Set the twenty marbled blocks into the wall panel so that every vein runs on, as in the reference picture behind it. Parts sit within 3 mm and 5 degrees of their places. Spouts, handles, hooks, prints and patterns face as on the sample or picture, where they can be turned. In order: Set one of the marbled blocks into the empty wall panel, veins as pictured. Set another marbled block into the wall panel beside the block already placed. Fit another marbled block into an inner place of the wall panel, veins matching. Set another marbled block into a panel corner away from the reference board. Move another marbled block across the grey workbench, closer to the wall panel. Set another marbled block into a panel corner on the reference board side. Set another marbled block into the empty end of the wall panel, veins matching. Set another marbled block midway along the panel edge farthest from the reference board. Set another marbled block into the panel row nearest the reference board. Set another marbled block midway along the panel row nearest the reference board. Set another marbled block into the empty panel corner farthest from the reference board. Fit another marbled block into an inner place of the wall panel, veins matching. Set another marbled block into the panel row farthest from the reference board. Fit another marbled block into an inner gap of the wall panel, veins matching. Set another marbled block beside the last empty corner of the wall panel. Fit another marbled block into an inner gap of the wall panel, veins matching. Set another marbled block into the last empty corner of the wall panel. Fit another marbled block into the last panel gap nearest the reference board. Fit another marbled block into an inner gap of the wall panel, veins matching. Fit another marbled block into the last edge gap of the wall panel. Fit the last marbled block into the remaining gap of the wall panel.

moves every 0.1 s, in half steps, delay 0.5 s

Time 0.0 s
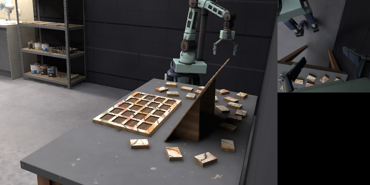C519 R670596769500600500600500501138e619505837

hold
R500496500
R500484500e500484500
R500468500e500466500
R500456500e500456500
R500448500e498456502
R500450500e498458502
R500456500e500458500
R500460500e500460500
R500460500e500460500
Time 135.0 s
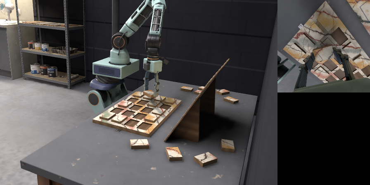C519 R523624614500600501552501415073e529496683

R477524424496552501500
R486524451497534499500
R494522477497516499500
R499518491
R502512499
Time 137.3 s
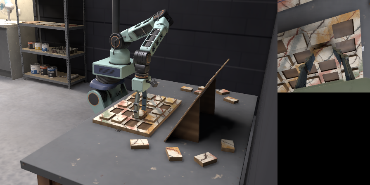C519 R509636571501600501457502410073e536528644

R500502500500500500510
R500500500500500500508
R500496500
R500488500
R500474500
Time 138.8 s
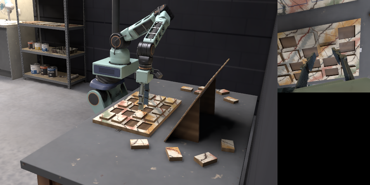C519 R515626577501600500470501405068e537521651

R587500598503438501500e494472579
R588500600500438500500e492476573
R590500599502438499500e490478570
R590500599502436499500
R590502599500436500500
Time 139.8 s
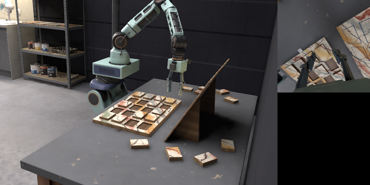C519 R561624630500600500575500434068e538504695

R590502599500436500500
R588502600502438499500
R588504600502438499500
R588510600502438499500e523534526
R588516597502438499500e527542525
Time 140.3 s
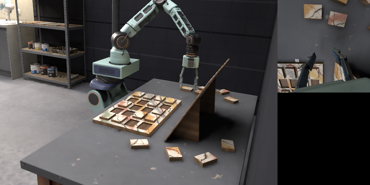C519 R585624658499600500599501488068e537503709

R575522584502446499500e529544517
R563526571502456499500
R543524548501470497500
R524518525501484497500
R510510510502492499500
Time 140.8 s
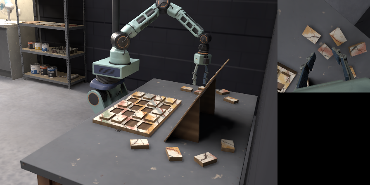C519 R607625682499600499591501541068e541510717

R503506501502498499500
hold
hold
hold
R498508501
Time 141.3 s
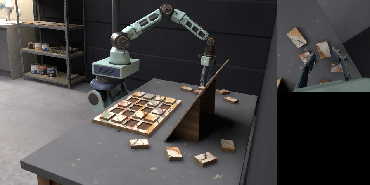C519 R621632699500600499571501571068e547520720

R498518501
R496528501
R496532501
R497526499
R500516500
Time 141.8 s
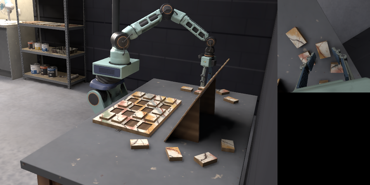C519 R621632699500600500570500571068e547520720

R500508500502500499500
R500502500502500499477
hold
hold
hold
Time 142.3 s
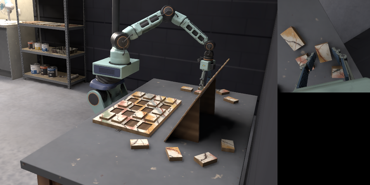C519 R621639699500600500570500571068e549523720

hold
hold
hold
R500494500
R500484500
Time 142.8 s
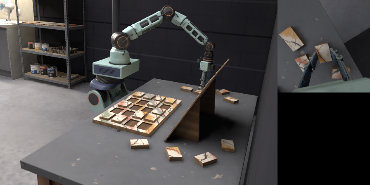C519 R621639699500600501570499571050e549523719

R499466498
R496450498
R484446491500494500500
R466450479498484501500
R438462463498472501500e460444488
R412472449501462502500e451434475
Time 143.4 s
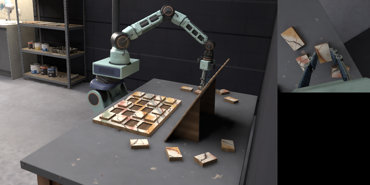C519 R621637699500600501570499571050e549522719

R391484437501452502500
R383492432499448503500
R376498430499446503500
R376500430499444503500
R379500430499446503500
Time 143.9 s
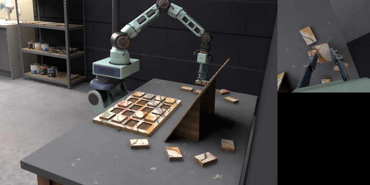C519 R610625693501600500558499581050e541511718

R376500430499446503500
R379498430499446503500
R378498429499444503500e443472456
R379500430499446503500
R376500430499446503500
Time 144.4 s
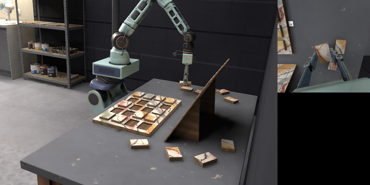C519 R579624674501600501512499599050e525493704

R378500429499446503500
R378500428499444503500
R380502427498444501500
R381504429498446501500
R386510433499450503500
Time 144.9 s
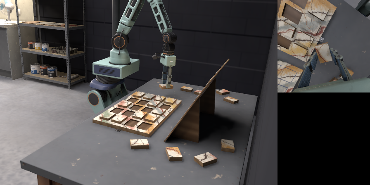C519 R545624655501600501463500593050e508483690

R399516441498456504500
R428522455498468504500
R454524471499480503500
R477524484498490501500e516512470
R493520493
